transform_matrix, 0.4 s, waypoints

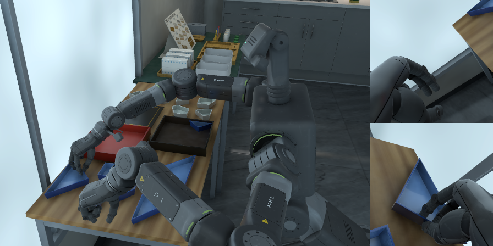R 704 37 24, 15 14 -98, 70 69 20, 0, tips 15 40 124, 28 51 125, 1 52 124, -10 40 61, -21 40 55. L 465 373 166, 0 0 -100, -100 0 0, 22, tips 15 -28 124, 24 -65 125, 6 -65 125, -10 -40 66, -22 -39 59. Base. Camera 145 963 797, 17 -86 -49, -98 -21 2
right matrix: -0.701 0.698 0.146 0.704 0.713 0.687 0.138 0.037 -0.004 0.201 -0.980 0.024; gripper: 0.000; thumb: 0.015 0.040 0.124; index: 0.028 0.051 0.125; middle: 0.001 0.052 0.124; ring: -0.010 0.040 0.061; little: -0.021 0.040 0.055
left matrix: 0.001 -1.000 0.002 0.465 -1.000 -0.001 0.000 0.373 0.000 -0.002 -1.000 0.166; gripper: 0.022; thumb: 0.015 -0.028 0.124; index: 0.024 -0.065 0.125; middle: 0.006 -0.065 0.125; ring: -0.010 -0.040 0.066; little: -0.022 -0.039 0.059
base: 0.000 0.000 0.000

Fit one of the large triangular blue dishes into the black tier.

right matrix: -0.708 0.691 0.149 0.702 0.707 0.693 0.143 0.036 -0.005 0.207 -0.978 0.049; thumb: 0.019 0.073 0.107; index: 0.019 0.035 0.117; middle: 0.005 0.038 0.116; ring: -0.010 0.041 0.058; little: -0.021 0.041 0.052
